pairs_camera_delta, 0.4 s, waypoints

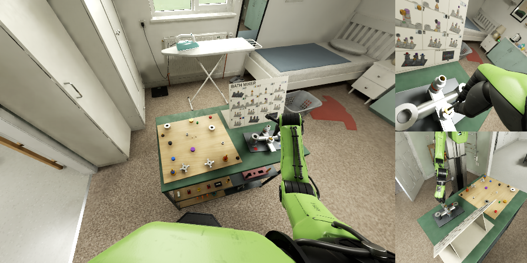R 445 10 749, 0 60 80, 73 -54 41, 0, tips 15 36 125, 17 51 125, 6 44 65, -10 42 58. Base. Camera 734, 0 -60 -80

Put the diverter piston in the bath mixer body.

position x=+3 y=+7 z=+7 rotation rx=+0.0 ry=+0.1 rz=+0.2 grip=+1 thumb thumb_x=+1 thumb_y=+10 thumb_z=-3 index index_x=+1 index_y=-5 index_z=-2 middle middle_x=+0 middle_y=+0 middle_z=+0 ring ring_x=+0 ring_y=-1 ring_z=+1 | base forward=+0 left=+0 turn_left=+0.0
